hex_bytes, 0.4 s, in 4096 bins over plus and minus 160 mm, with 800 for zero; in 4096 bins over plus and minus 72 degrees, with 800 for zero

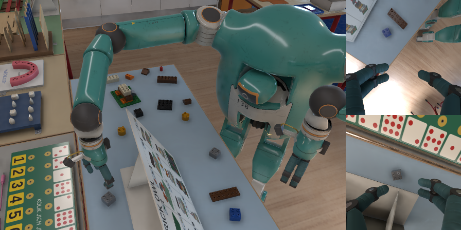R -195 706 531, 1 100 0, -65 1 76, 56, tips 0 -37 135, 12 36 136, -12 36 136. L 334 602 480, 0 100 0, 59 0 81, 56, tips 0 37 134, 12 -36 136, -12 -36 136. Base. Camera 804, 2 65 76, 100 -3 0

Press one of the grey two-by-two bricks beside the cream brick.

8008008008008008008D78008008008008008008008008008008008008008008008D9800800800800800800800800800800800837
